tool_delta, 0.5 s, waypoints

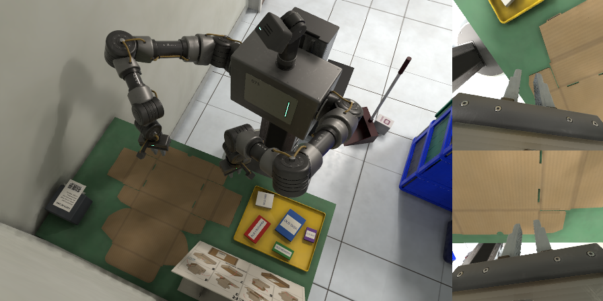R -278 1207 584, 1 100 0, -98 1 19, 22. L 24 1235 504, 0 100 0, -89 0 -46, 24. Base. Camera 1310, -1 90 44, 100 1 0

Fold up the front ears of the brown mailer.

R451595558499500522478 L498520535500499590476 B500500500
